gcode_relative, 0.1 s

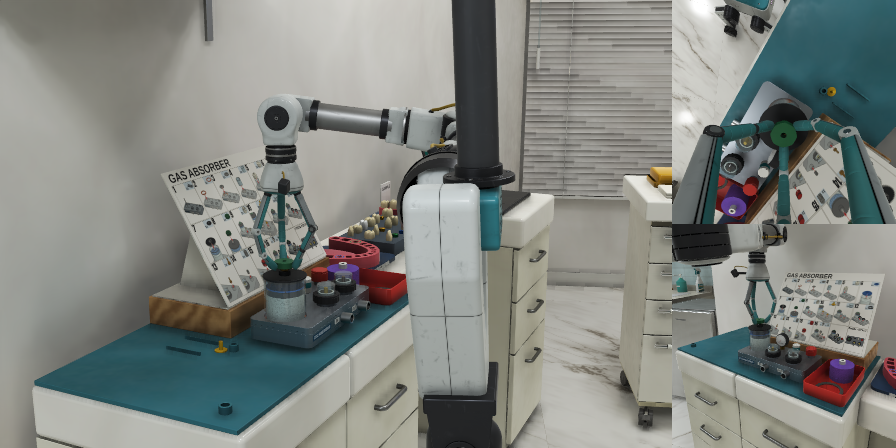R 388 -532 167, 0 0 -100, 98 -21 0, 33, tips 0 -24 199, 19 11 199, -20 11 199. Base. Camera -52 1101 665, 19 -95 -24, -98 -20 -1

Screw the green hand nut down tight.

G91 G1 X0.0 Y0.0 Z0.0 A0.0 B0.0 C0.0 S18.6
M100 (thumb) 0.0 2.8 -0.4
M100 (index) -2.1 -0.2 -0.1
M100 (middle) 1.1 -1.1 -1.1
